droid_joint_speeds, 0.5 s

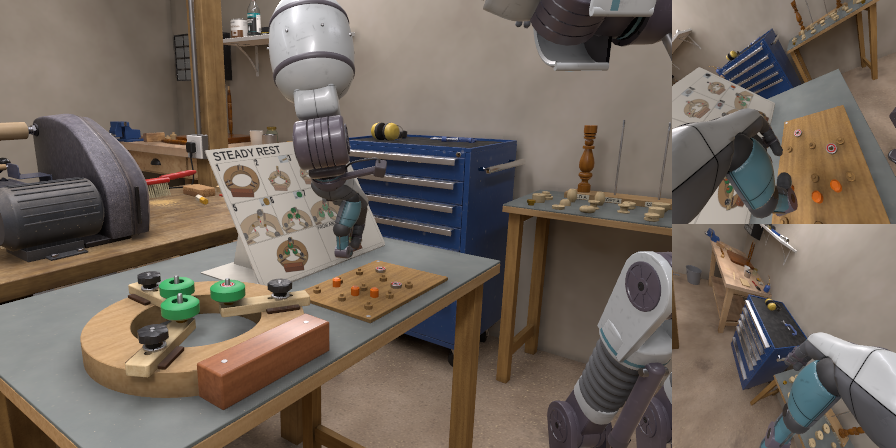R joints 113 22 -60 113 67 -115 78, 599 53 572, 0 0 -100, 100 0 0, 119, tips 21 -14 152, 30 130 154, 6 130 155. L joints -18 120 -79 124 86 62 -15, 79 588 74, 1 1 -100, -95 32 0, 18, tips 24 -31 133, 25 -85 135, 8 -54 93. Torso joints 517. Base. Camera -887 663 373, 97 -5 -24, -5 -100 0

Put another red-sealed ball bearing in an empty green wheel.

[0.00, 0.00, 0.00, 0.00, 0.00, 0.00, 0.00, 0.00, 0.000, 0.000, 0.000, 0.000, 0.000, 0.000, 0.000, 0.000, 0.000, 0.07, 0.01, 0.36, 0.17, 0.20, -0.40, -0.25, 0.85, 0.000, 0.000, 0.000, 0.000, 0.000, 0.000, 0.000, 0.000, 0.000, 0.000, 0.000, 0.000, 0.000]
